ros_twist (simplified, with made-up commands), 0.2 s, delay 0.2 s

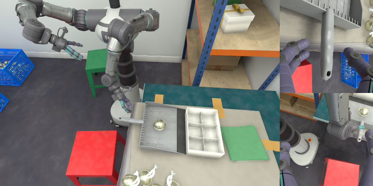R 303 -83 356, -20 71 -67, 93 36 10, 83, tips 0 -50 96, 8 49 97, -8 49 97. L 407 108 94, 50 53 -69, 80 2 60, 40, tips 0 26 96, 8 -25 97, -8 -25 97. Camera 817 271 776, -59 -14 -79, -14 99 -7

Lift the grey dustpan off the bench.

right_twist: {linear: {x: 0.000, y: 0.000, z: 0.000}, angular: {x: 0.00, y: 0.00, z: 0.00}}
right_gripper: {position: 0.083}
right_thumb: {thumb_x: 0.000, thumb_y: 0.000, thumb_z: 0.000}
right_index: {index_x: 0.000, index_y: 0.000, index_z: 0.000}
right_middle: {middle_x: 0.000, middle_y: 0.000, middle_z: 0.000}
left_twist: {linear: {x: 0.078, y: 0.045, z: -0.102}, angular: {x: 0.00, y: 0.00, z: 0.00}}
left_gripper: {position: 0.031}
left_thumb: {thumb_x: 0.000, thumb_y: -0.021, thumb_z: 0.000}
left_index: {index_x: 0.000, index_y: 0.021, index_z: 0.000}
left_middle: {middle_x: 0.000, middle_y: 0.021, middle_z: 0.000}
